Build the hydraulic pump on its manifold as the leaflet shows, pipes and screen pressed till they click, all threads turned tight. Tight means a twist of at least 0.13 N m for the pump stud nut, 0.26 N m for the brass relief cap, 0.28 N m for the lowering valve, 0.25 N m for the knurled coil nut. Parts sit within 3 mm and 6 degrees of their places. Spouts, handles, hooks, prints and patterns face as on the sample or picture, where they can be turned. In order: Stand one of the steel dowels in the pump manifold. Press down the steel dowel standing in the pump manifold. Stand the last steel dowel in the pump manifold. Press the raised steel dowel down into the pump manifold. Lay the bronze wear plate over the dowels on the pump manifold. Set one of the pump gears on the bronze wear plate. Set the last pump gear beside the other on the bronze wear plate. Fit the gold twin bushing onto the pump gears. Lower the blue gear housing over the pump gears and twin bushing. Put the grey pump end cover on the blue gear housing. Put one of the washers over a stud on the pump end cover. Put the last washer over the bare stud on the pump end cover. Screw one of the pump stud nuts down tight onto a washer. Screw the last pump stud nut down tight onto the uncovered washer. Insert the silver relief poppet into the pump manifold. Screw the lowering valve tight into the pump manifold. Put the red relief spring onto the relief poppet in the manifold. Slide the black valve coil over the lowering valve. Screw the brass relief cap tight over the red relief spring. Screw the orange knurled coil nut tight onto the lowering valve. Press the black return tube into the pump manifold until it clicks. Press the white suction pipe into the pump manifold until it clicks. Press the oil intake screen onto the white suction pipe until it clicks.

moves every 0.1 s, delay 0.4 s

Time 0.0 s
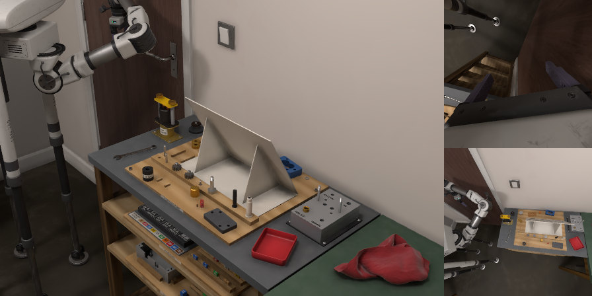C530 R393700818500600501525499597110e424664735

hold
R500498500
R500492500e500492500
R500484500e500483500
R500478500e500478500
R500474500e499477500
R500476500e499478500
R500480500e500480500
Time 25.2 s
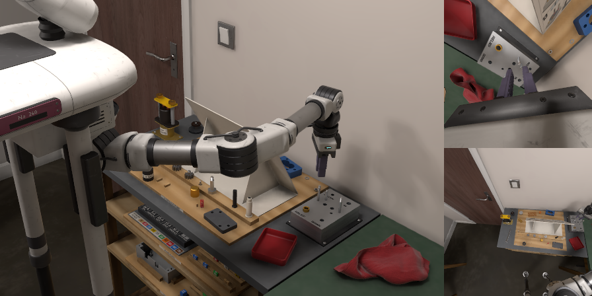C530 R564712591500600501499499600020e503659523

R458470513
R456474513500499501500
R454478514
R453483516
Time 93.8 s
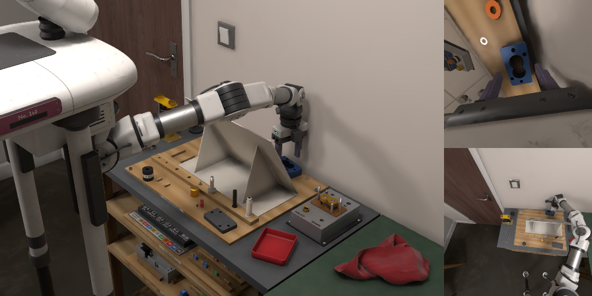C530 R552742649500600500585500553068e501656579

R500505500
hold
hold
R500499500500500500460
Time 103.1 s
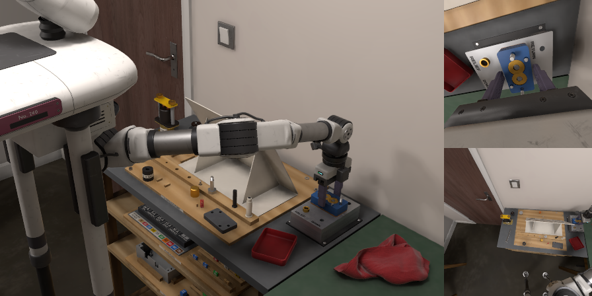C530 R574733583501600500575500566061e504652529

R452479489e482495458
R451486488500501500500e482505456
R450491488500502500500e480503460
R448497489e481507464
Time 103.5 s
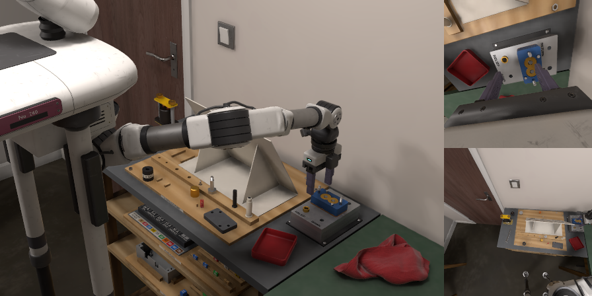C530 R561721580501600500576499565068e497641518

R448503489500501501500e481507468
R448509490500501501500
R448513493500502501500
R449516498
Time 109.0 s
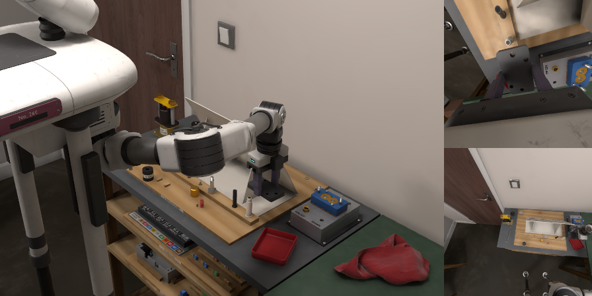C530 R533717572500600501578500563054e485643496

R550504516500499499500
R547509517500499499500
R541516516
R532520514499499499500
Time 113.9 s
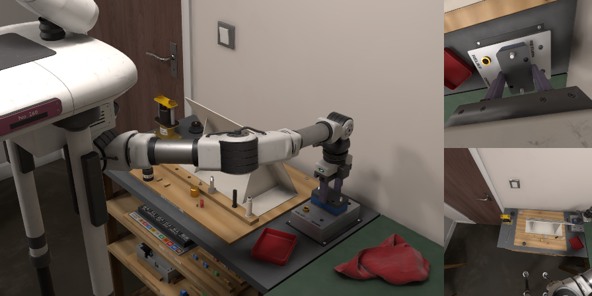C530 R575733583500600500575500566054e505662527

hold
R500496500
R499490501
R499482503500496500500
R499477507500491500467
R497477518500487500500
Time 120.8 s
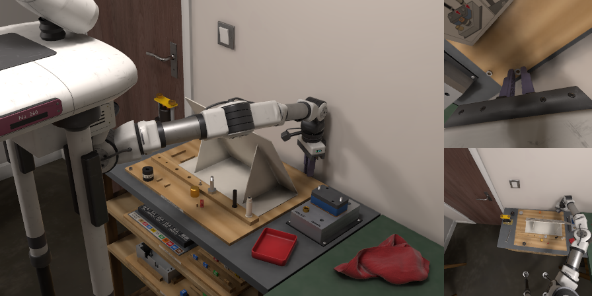C530 R568742633501600500473500596014e505662571

R510474457500501500500
R510476456500502500500
R510479455e498492466
R511481454500501500500e498497466
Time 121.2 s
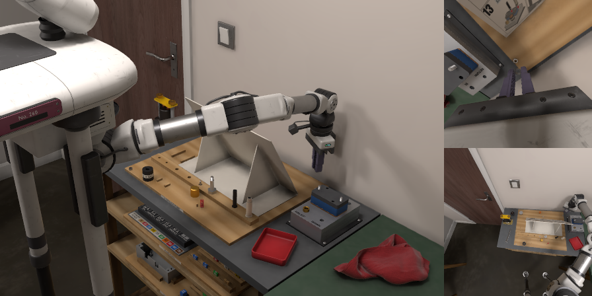C530 R572729616501600500475500597014e505652556

R511488453
R511496453500501500500
R510507458
R509516467500501501500
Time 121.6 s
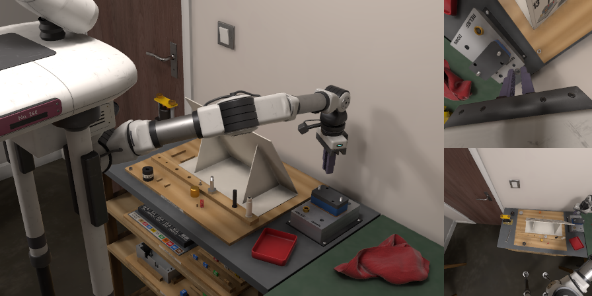C530 R576719596501600500477500597014e504647541

R506518480
R503514491499501500500
R501507497
hold
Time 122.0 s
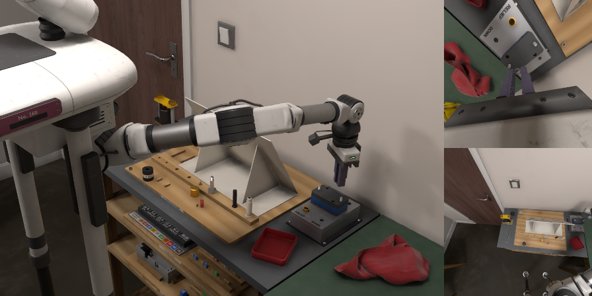C530 R581721578500600501479499598014e503649532

hold
hold
hold
hold
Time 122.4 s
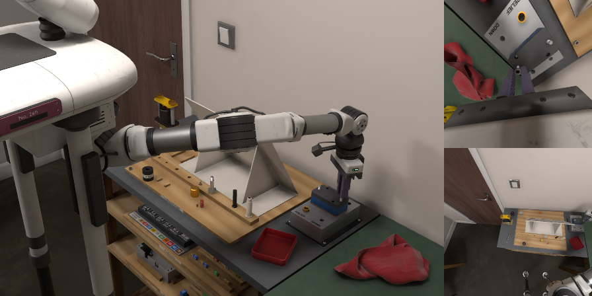C530 R581725575500600500480500598014e504651531

hold
R500501500
R500503500
R500505501
R500505501501500500500
R500505500
R500505499
R500505500
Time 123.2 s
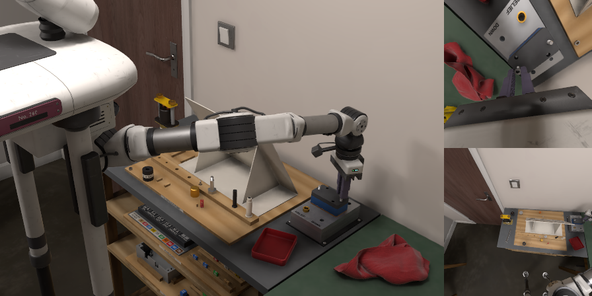C530 R581726575500600500480500598014e504651531

R500505500
R500505500
R500505500
hold
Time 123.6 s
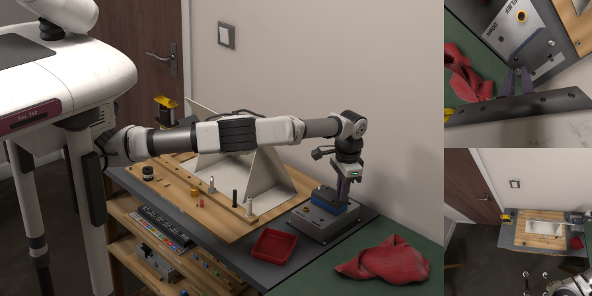C530 R581728575500600501480499598014e504652530

R500501500
R500501500
hold
hold
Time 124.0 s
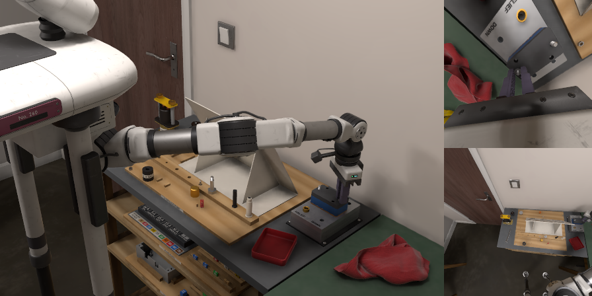C530 R581730575500600501480499598014e504653530

R500501500500500500508
hold
hold
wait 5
R500493500
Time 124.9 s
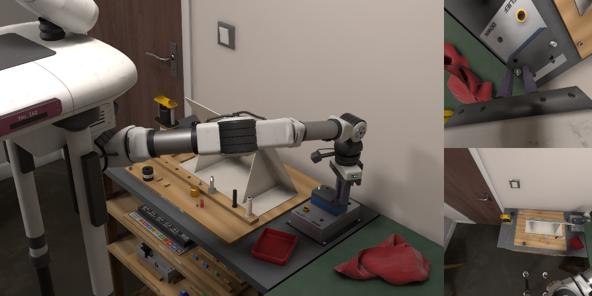C530 R581730576500600501480499598022e504653531

R498485503500500500507
R491477513
R483475523500499500500
R476480534
R472488541500499500500e499491507
R470495544e500496508
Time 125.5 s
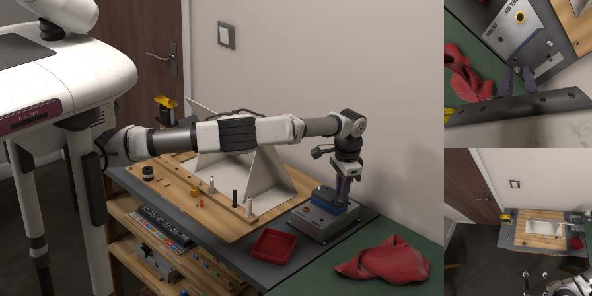C530 R580725578501600501480499598022e503650530

R470500544500499500500
R470504545
R470508545500499501500
R471511544500498501500
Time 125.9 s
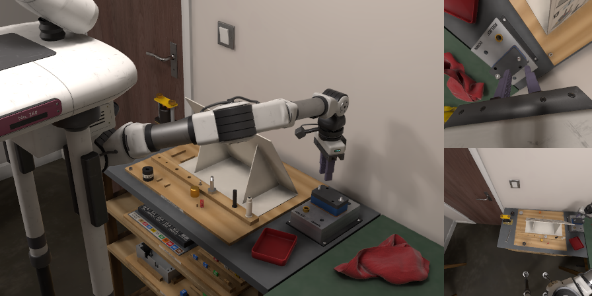C530 R568718595501600501478499598029e502645533

R473513544
R473514544
R473515544500499500500e501504530
R473516544
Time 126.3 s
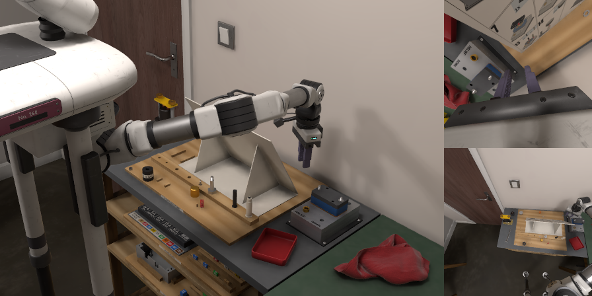C530 R555721615500600500476500597029e504644542

R473517544
R474520542500499500500
R475521541
R478525536501499500500
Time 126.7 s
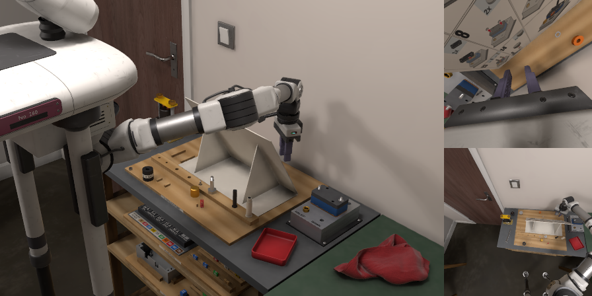C530 R544728634500600500475500597029e504647555

R483527528501499500500
R490523516
R496516507
R499508502
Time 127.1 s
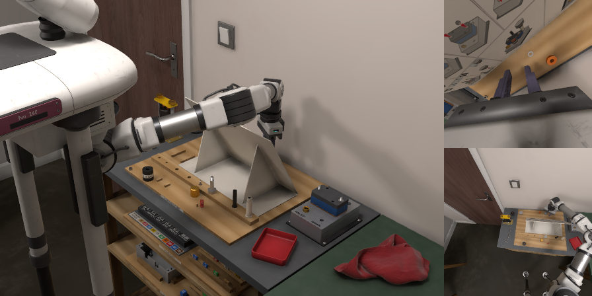C530 R533738652500600500474500596029e504654569

hold
R500500500
hold
hold
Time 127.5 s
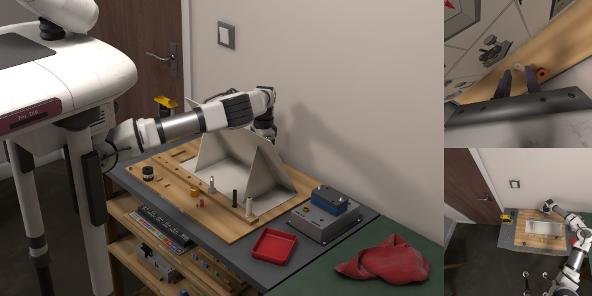C530 R530745656500600501473499596029e503658574

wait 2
R500507500
R500513499
R500514499
R500511500
R500507500
R500502500
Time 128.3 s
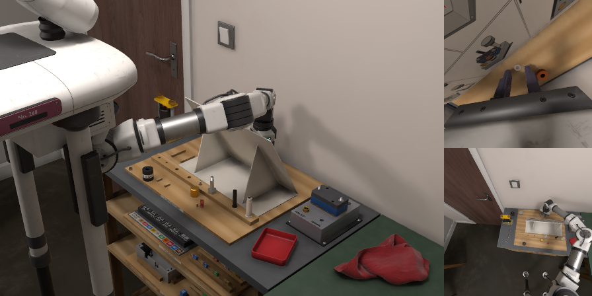C530 R530748656500600501473499596029e504660574

hold
R500501500500499500497
hold
R500500500500500500500
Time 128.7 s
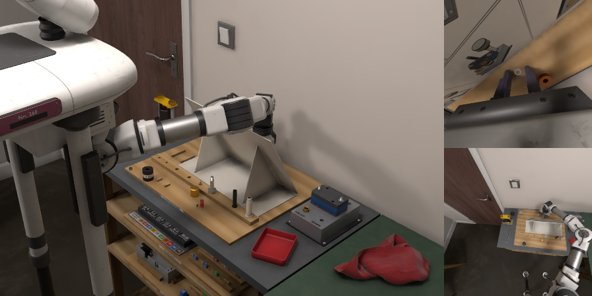C530 R530751656500600501473499596029e504662575

R500500500500500500497
hold
R500500501500500500497
hold
R500500500500500500497
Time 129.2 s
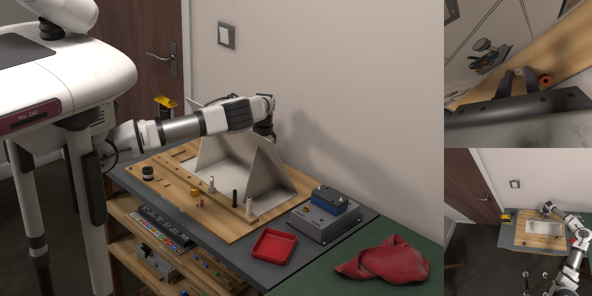C530 R530751656500600500473500596024e504661575

hold
R501500500500500500497
hold
R500501500500500500497
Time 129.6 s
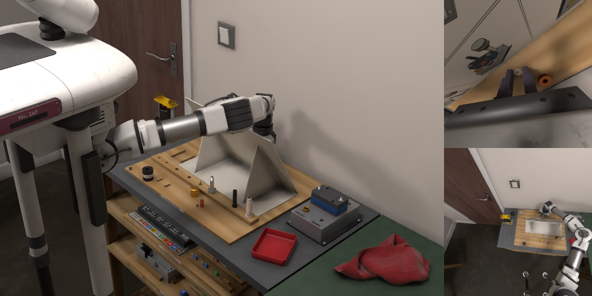C530 R530751656500600500472500596018e504662575

hold
hold
hold
hold
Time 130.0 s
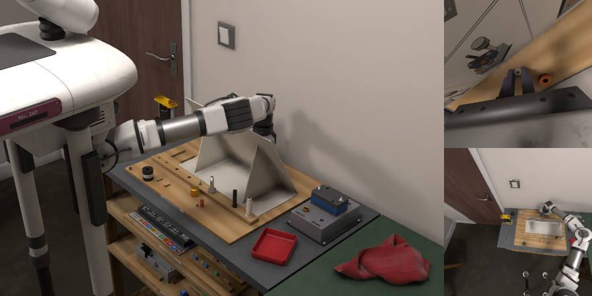C530 R530751656500600500472500596014e504662575

R500495499
R501487498
R505477492500501500500
R509471483
R515469473500501500500e502477475
R520471466500502500500e501477470
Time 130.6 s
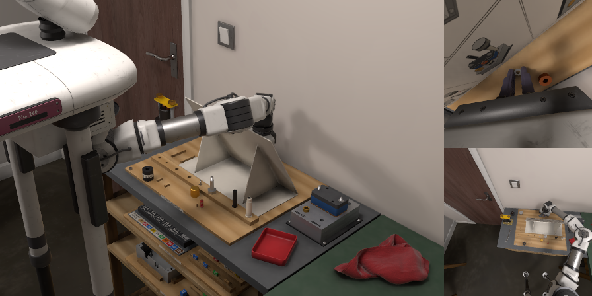C530 R530749656500600500472500596014e504660574

R522474462
R523476461500501500500
R523477460500502500500
R523478460
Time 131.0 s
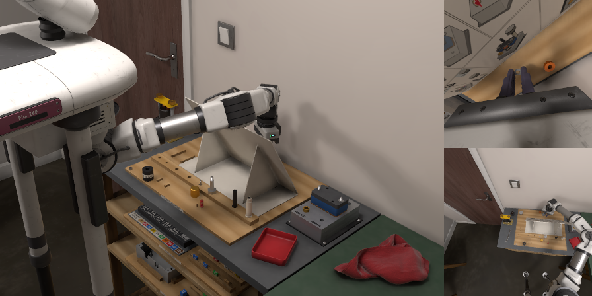C530 R535737647501600501474500597014e504651564

R524479459500502501500
R524480459
R525483459500502500500
R525487458
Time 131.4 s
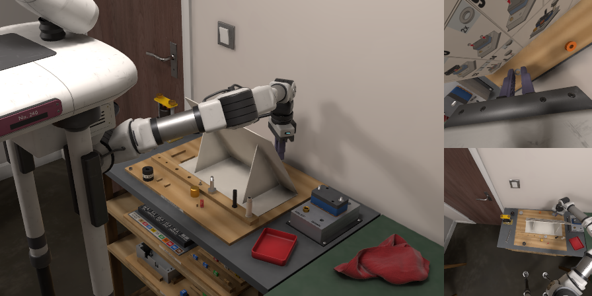C530 R545726630501600501477499597014e504645549

R526493457499501500500e497498480
R526501458499502500500e497501482
R523511463e500507485
R519518470500501500500
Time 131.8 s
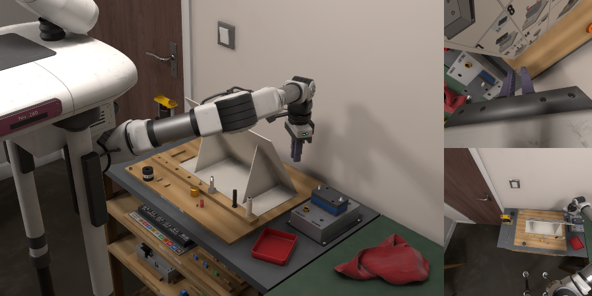C530 R556718611500600501479499598014e502643538

R511518482
R505514493
R501508499
hold
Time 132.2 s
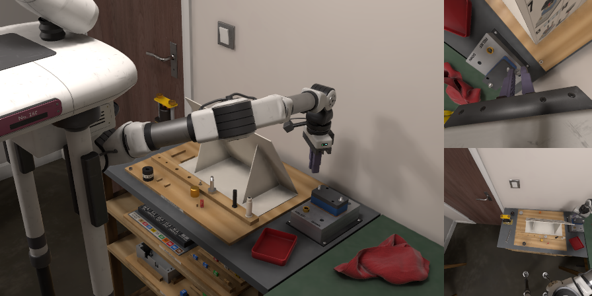C530 R566720594500600501481500598014e502645531

hold
hold
hold
hold
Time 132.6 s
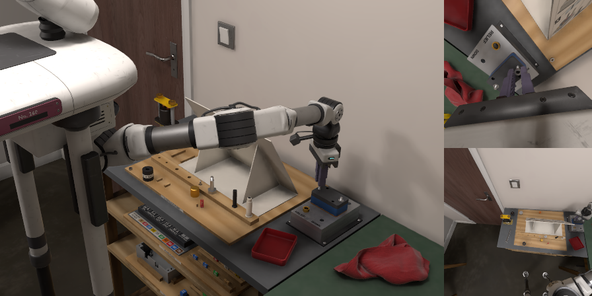C530 R568725591500600501481499598014e503648530

hold
R500501500
R500502500500501500500
R499504500
R499505500
R500505500
R500505500
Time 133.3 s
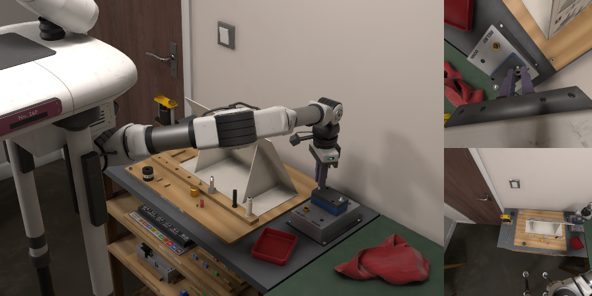C530 R568726591500600501482500598014e503648530

R500505500
R500505500
R500505500
R500504500
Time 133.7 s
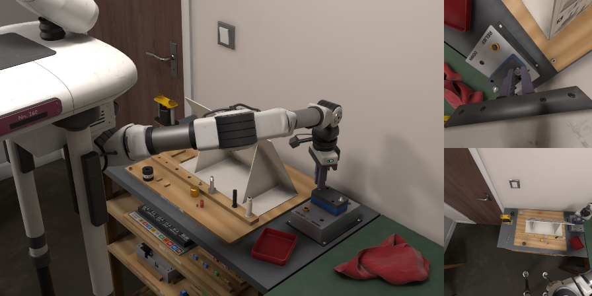C530 R568728591500600500482500598014e503649530

R500503500
hold
hold
R500501500500500500508
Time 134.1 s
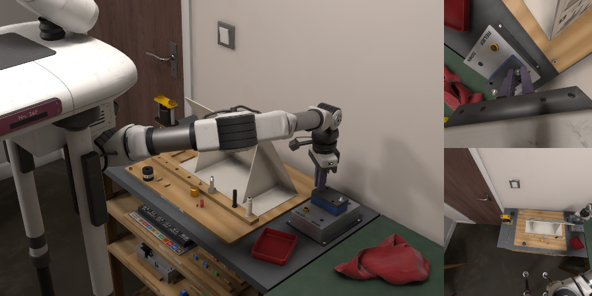C530 R568730590500600500482500598014e503650530

hold
hold
hold
hold
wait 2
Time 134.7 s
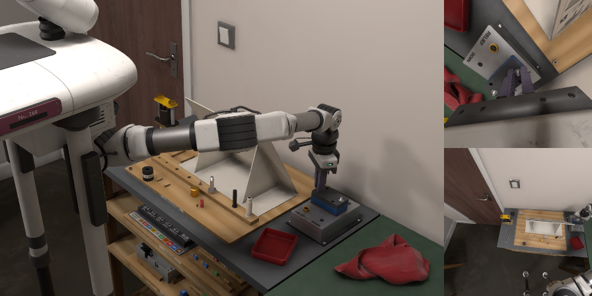C530 R568730591500600501482500598021e503650530

hold
R500494500
R501487503
R501484513500499500500
R502486524500498500504
R504497532
R505510536500499500500
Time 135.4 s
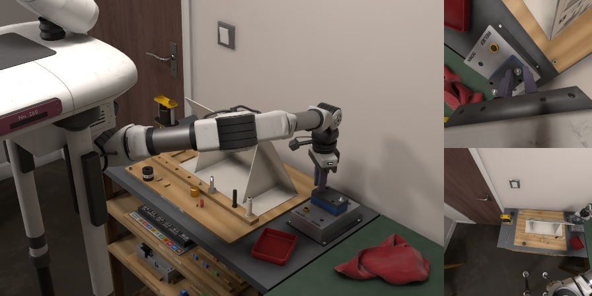C530 R568727591500600501482500598022e503649530

R505522538500499500500
R505529538500499500500
R505533531500498499500
R504532523
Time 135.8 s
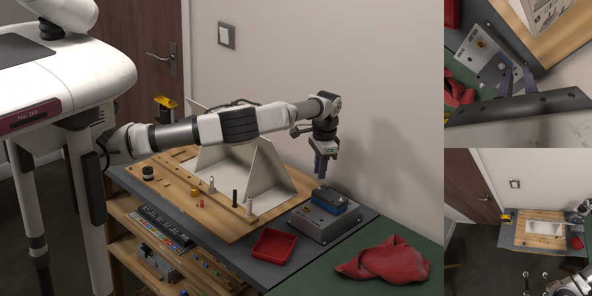C530 R570726604500600500480500598022e505651542

R502525513
R501516505
R501507500
R500502500
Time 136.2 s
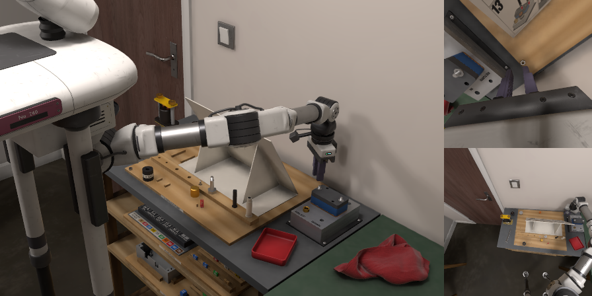C530 R572740617500600500478500598026e507662556

hold
hold
hold
hold
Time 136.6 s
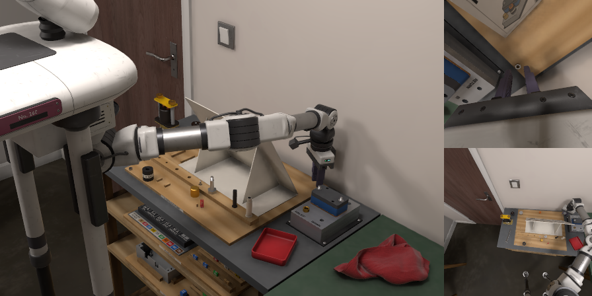C530 R572744619501600500478500598026e507665558

hold
R500504500
R500508500500499500500
R500513500
R500515500
R499512500
R500506500
R500502500
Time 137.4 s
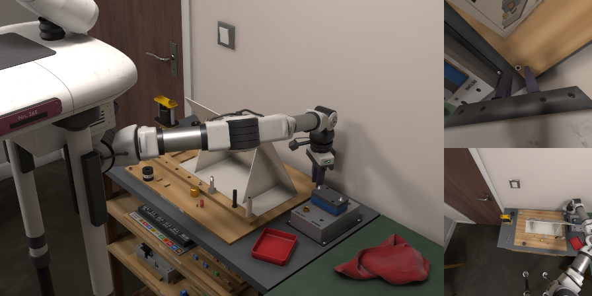C530 R572746619501600500477500597026e507667558

R500501500
R500501500500500500474
hold
hold
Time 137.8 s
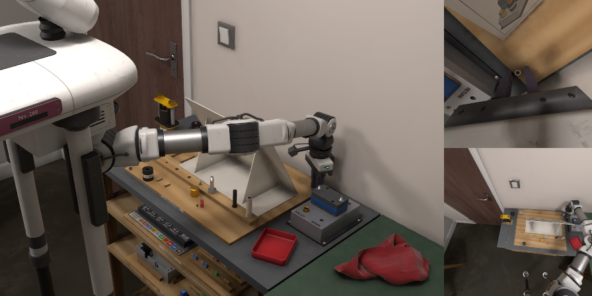C530 R572751619501600500477500597026e507669558

hold
hold
hold
hold
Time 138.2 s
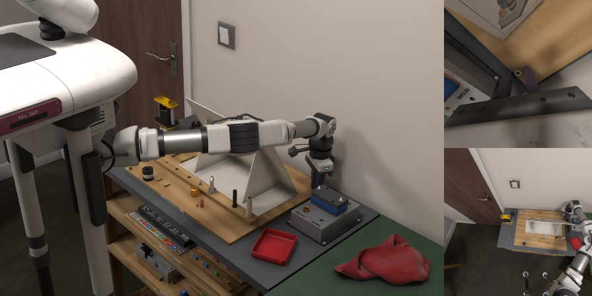C530 R572751619501600500477500597016e507669559

hold
R500493500
R501484498
R502472492500498500500
R503463485500497501500
R505460474500496501500e498473479
R507462464500496500500
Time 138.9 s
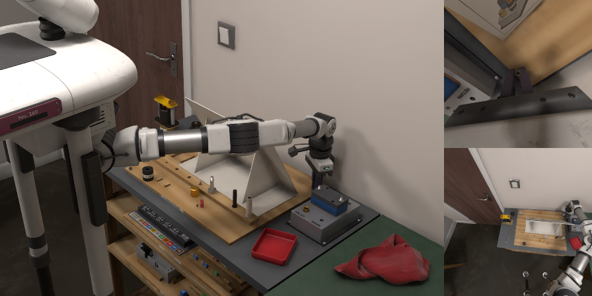C530 R572749619501600500477500597011e507667558

R508465458500496500500
R509469455500496501500
R509475454500496501500
R510482453499496500500
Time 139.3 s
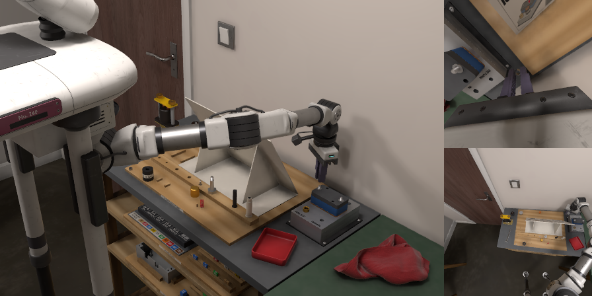C530 R574733610501600500473500596011e507656548

R511496456499496500500
R510508461500497500500
R507515474500498500500
R504514488500498500500
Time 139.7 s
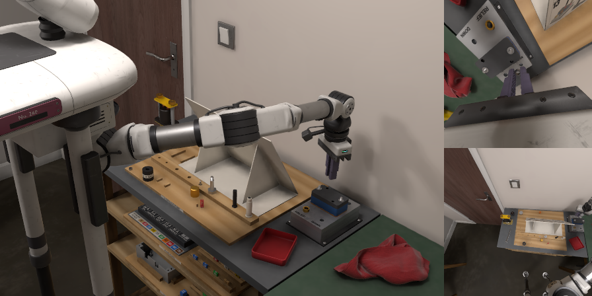C530 R577721590500600501467499594011e504650535

R501509497
hold
hold
hold
